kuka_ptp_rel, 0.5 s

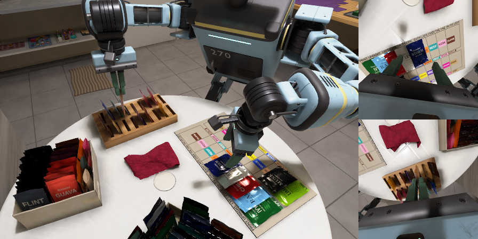R joints 136 30 -82 79 94 -101 -4, 613 -174 199, 7 3 -100, 81 -58 4, 5. L joints 123 38 -80 88 99 -90 -12, 578 178 102, -7 -24 -97, -87 -46 17, 76. Torso joints 254. Base. Camera 991 267 570, -64 -39 -66, -52 85 0

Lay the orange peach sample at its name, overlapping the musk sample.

R: PTP_REL {A1 -4.29, A2 -6.78, A3 4.08, A4 4.18, A5 0.96, A6 15.49, A7 40.20}
R: GRIP(6.2)
L: PTP_REL {A1 -3.82, A2 0.53, A3 13.17, A4 -14.77, A5 16.06, A6 -5.22, A7 -45.68}
